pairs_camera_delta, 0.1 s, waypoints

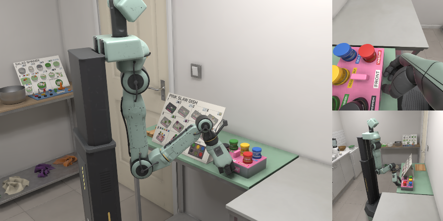R 288 267 1801, 23 57 79, 40 69 -61, 21, tips 18 37 148, 31 78 150, 8 76 150, -13 48 79. Base. Camera 891, -4 -94 -33

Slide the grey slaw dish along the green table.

position x=+24 y=-7 z=+17 rotation rx=-0.1 ry=+0.4 rz=-0.7 grip=+2 thumb thumb_x=+2 thumb_y=-2 thumb_z=+1 index index_x=+1 index_y=+2 index_z=+0 middle middle_x=+0 middle_y=+0 middle_z=+0 ring ring_x=+0 ring_y=+0 ring_z=+0
